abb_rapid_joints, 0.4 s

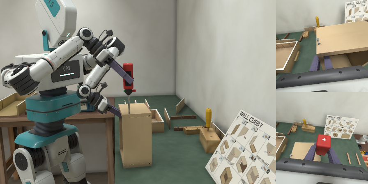R joints 91 32 -59 105 -110 85 38, 557 -50 401, 61 37 -70, 52 -85 0, 42. L joints 114 -9 -126 112 -104 95 156, 448 95 173, 64 51 -58, 62 -78 0, 15. Torso joints 388. Base. Camera 1162 -1036 577, -49 85 -20, 87 50 -2
T_ROB_R: MoveAbsJ [91.2,32.0,-59.0,105.2,-109.9,85.2,37.8], vmax, fine, tool0;
T_ROB_R: g_MoveTo 41.6;
T_ROB_L: MoveAbsJ [114.4,-8.7,-125.8,111.8,-104.3,95.0,156.1], vmax, fine, tool0;
T_ROB_L: g_MoveTo 14.6;
Set_torso [387.5];
Set_base [0.0,0.0,0.0];

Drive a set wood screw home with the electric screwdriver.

T_ROB_R: MoveAbsJ [89.8,32.0,-60.2,105.5,-111.7,84.3,38.8], vmax, fine, tool0;
T_ROB_R: g_MoveTo 1.5;
T_ROB_L: MoveAbsJ [114.3,-8.7,-125.9,111.5,-104.3,95.0,156.1], vmax, fine, tool0;
T_ROB_L: g_MoveTo 0.0;
Set_torso [386.7];
